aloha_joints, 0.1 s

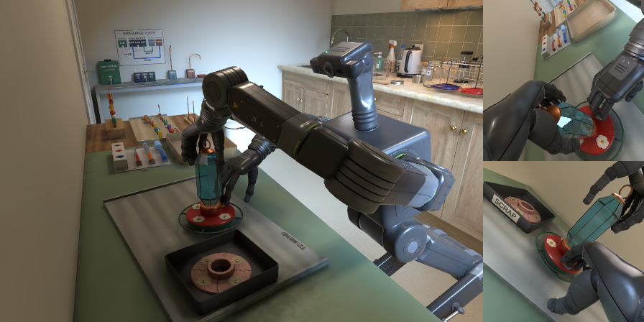R joints 123 38 -92 136 -130 74 -96, 465 -23 895, 29 14 -95, 86 40 32, 68, tips 15 5 125, 21 88 126, 4 89 125, -12 89 122, -27 89 109. L joints 128 25 -81 80 115 -76 -12, 543 15 1023, 0 1 -100, -31 95 1, 69, tips 15 -4 125, 22 -88 126, 4 -88 125, -12 -86 122, -28 -88 110. Torso joints 120. Base. Camera 713 766 1332, -29 -88 -37, -95 32 -2
[2.240, 0.444, -1.407, 1.389, 2.014, -1.332, -0.211, 0.72, 0.015, -0.004, 0.125, 0.022, -0.088, 0.126, 0.004, -0.088, 0.125, -0.012, -0.086, 0.122, -0.028, -0.088, 0.110, 2.148, 0.657, -1.607, 2.379, -2.264, 1.285, -1.683, 0.71, 0.015, 0.005, 0.125, 0.021, 0.088, 0.126, 0.004, 0.089, 0.125, -0.012, 0.089, 0.122, -0.027, 0.089, 0.109, 0.120, 0.000, 0.000, 0.000]

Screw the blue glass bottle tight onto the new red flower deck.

[2.364, 0.473, -1.542, 1.553, 1.821, -1.230, 0.359, 0.72, 0.015, -0.004, 0.125, 0.022, -0.089, 0.125, 0.004, -0.089, 0.125, -0.012, -0.089, 0.122, -0.028, -0.090, 0.109, 2.141, 0.654, -1.614, 2.369, -2.253, 1.279, -1.690, 0.70, 0.015, 0.006, 0.125, 0.021, 0.089, 0.126, 0.004, 0.087, 0.126, -0.012, 0.089, 0.122, -0.027, 0.091, 0.108, 0.121, 0.000, 0.000, 0.000]
